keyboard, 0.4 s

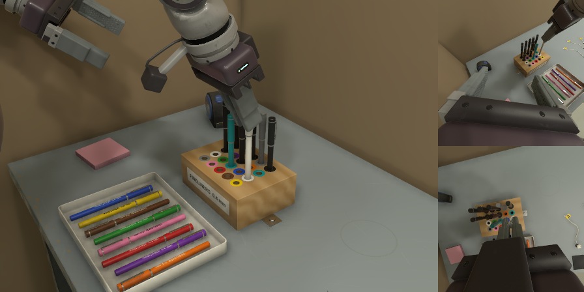R 35 290 584, 34 91 24, 57 0 -82, 9. L -183 219 724, 83 56 5, -9 22 -97, 94. Camera 1304, -1 50 87, 100 2 0

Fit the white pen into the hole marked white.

R> f10 s1 x9
